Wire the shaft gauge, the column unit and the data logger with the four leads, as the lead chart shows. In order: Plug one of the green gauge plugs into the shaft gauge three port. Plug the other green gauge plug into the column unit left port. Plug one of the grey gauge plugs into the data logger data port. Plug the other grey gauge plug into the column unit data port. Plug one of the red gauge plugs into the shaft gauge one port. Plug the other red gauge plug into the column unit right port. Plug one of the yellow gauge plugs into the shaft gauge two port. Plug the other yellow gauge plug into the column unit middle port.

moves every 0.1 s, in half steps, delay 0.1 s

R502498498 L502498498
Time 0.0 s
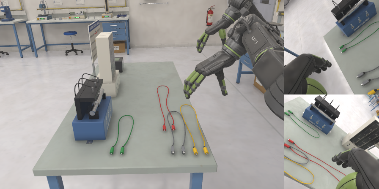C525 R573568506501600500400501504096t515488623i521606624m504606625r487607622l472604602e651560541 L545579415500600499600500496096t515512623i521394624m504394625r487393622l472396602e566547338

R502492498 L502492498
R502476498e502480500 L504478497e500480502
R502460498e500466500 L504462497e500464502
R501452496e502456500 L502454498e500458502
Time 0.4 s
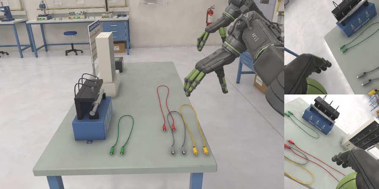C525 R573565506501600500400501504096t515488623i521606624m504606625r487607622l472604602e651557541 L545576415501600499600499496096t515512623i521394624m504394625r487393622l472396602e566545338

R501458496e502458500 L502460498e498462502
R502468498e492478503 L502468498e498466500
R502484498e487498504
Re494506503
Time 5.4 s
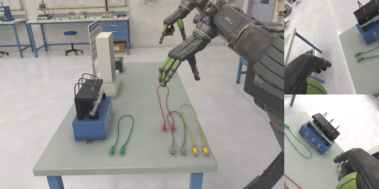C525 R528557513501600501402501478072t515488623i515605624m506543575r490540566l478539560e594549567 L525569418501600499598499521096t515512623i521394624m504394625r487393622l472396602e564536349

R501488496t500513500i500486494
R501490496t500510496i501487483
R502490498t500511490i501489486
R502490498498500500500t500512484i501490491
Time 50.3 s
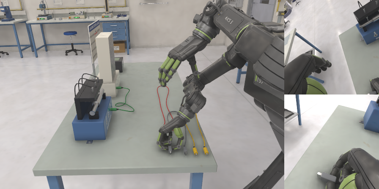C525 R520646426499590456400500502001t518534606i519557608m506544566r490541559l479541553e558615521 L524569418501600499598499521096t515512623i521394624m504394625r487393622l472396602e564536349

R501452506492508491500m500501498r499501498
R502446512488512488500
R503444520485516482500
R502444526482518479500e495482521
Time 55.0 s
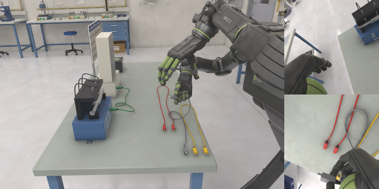C525 R529612473466504406500600504002t518534606i518557608m506545563r490542557l478542551e605605559 L524569421501600500598499521096t515512623i521394624m504394625r487393622l472396602e563536352

R502498502 B496476499
B495472498
B495468498
B495465498
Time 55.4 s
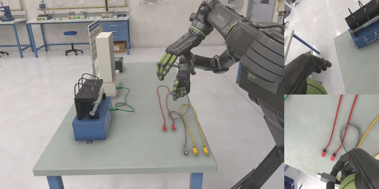C525 R529612484466504406500600504002t518534606i518557608m506545563r490542557l478542551e605605569 L524569433501600499598499521096t515512623i521394624m504394625r487393622l472396602e563536363

B494462498
B493458497
B492455497
B492452497
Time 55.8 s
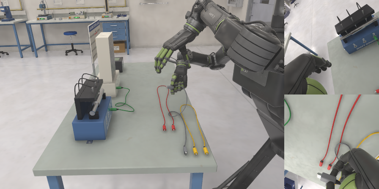C525 R528612503465504406500600504002t518534606i518557608m506545563r490542557l478542551e605605586 L522569451501600500598499520096t515512623i521394624m504394625r487393622l472396602e561536380

B492450497
B491447497
B491445497
B491443497
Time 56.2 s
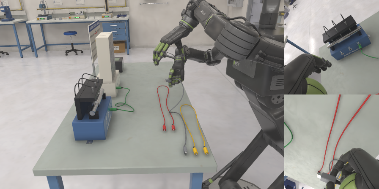C525 R528612526465503407500600504002t518534606i518557608m506545563r490542557l478542551e605605608 L522569475501600499598499519096t515512623i521394624m504394625r487393622l472396602e559536403

B491442497
B490440497
B490439496
B489438496
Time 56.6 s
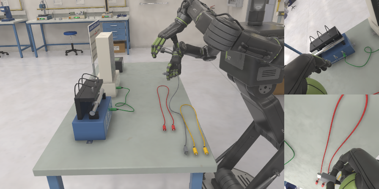C525 R527612553464503407500600504002t518534606i518557608m506545563r490542557l478542551e605605634 L520569502501600499598499518096t515512623i521394624m504394625r487393622l472396602e558536429

B489437496
B490436496
Rt500505498i502493495r500501499l500500499 B490436496
B490437497
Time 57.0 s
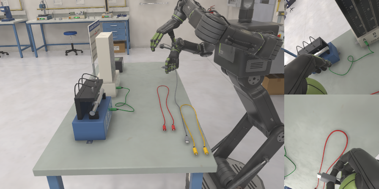C525 R527612583462503407500600504002t518534606i518557608m506545563r490542557l478542551e606605662 L520568532501600499599500517096t515512623i521394624m504394625r487393622l472396602e556536458

B489438497
B490438496
B490439496
B490440497
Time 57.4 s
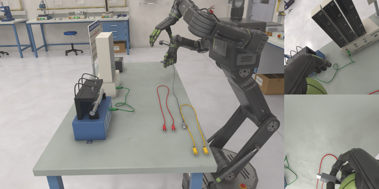C525 R528612611461503408500600504002t518534606i520557608m506545563r490543556l478542551e607605690 L520569561501600499599499516096t515512623i521394624m504394625r487393622l472396602e555536486

B490441497
B491443497
B491445496
B491447497
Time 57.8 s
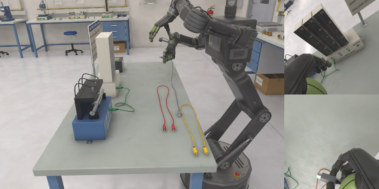C525 R528612638461503408500600504002t518534606i520557608m506545563r490543556l478542551e608605717 L520569588501600499599499515096t515512623i521394624m504394625r487393622l472396602e554536513

B492450497
B492453497
B493456497
B493458498
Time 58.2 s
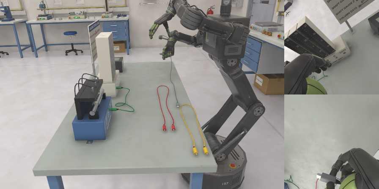C525 R529612661460503409500600504002t518534606i520557608m506545563r490543556l478542551e610605739 L520569610501600499599499514096t515512623i521394624m504394625r487393622l472396602e554536536

B494461498
B494465498
B495469498
B495472498
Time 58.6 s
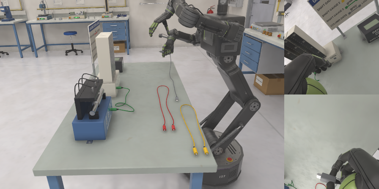C525 R529612678459503409500600504002t518534606i520557608m506545563r490543556l478542551e611605757 L520569628501600499599499513096t515512623i521394624m504394625r487393622l472396602e554536554

B496476499
B497480499
B498484499
B498488499
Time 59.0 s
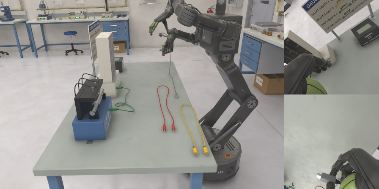C525 R530612689459503409500600504002t518534606i520557608m506545563r490543556l478542551e611605768 L520569638501600499599499513096t515512623i521394624m504394625r487393622l472396602e554536565

B498492500
hold
hold
hold
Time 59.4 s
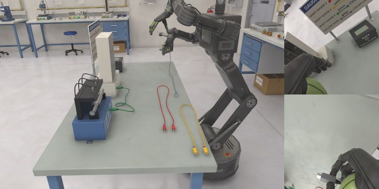C525 R530612692459503409500600504002t518534606i520557608m506545563r490543556l478542551e612605772 L520569641501600499599499513096t515512623i521394624m504394625r487393622l472396602e554536569

hold
hold
hold
hold
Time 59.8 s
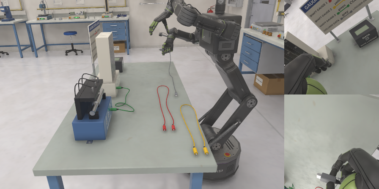C525 R530612691459503409500600504002t518534606i520557608m506545563r490543556l478542551e612605771 L520569641501600499599499513096t515512623i521394624m504394625r487393622l472396602e554536569

hold
hold
R493500495
R483502493t501505498i500493496
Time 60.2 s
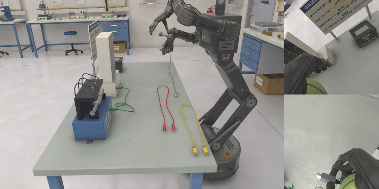C525 R530612691459503409500600504002t518534606i520557608m506545563r490543556l478542551e612605771 L520569641501600499599499513096t515512623i521394624m504394625r487393622l472396602e554536569

R466508487
R446512480
R427518474t501506498
R416522469t501507497i502491495e417532461
